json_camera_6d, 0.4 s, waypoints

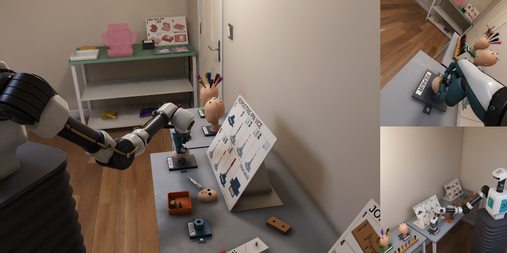R -49 101 1469, 3 88 48, -16 -47 87, 7, tips 19 31 105, 19 62 108, 7 45 69, -10 41 62, -21 40 56. Base. Camera 778, -4 -90 -42
{"arm": {"position": [-0.049, 0.101, 1.469], "rotation": [-0.987, 0.105, -0.122, -0.158, -0.471, 0.868], "gripper": 0.007, "thumb": [0.019, 0.031, 0.105], "index": [0.019, 0.062, 0.108], "middle": [0.007, 0.045, 0.069], "ring": [-0.010, 0.041, 0.062], "little": [-0.021, 0.040, 0.056]}, "base": [0.000, 0.000, 0.000]}

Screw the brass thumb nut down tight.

{"arm": {"position": [-0.049, 0.101, 1.469], "rotation": [-0.986, 0.118, -0.117, -0.159, -0.466, 0.870], "gripper": 0.000, "thumb": [0.009, 0.037, 0.105], "index": [0.027, 0.056, 0.107], "middle": [0.007, 0.045, 0.068], "ring": [-0.010, 0.041, 0.061], "little": [-0.021, 0.040, 0.055]}, "base": [0.000, 0.000, 0.000]}
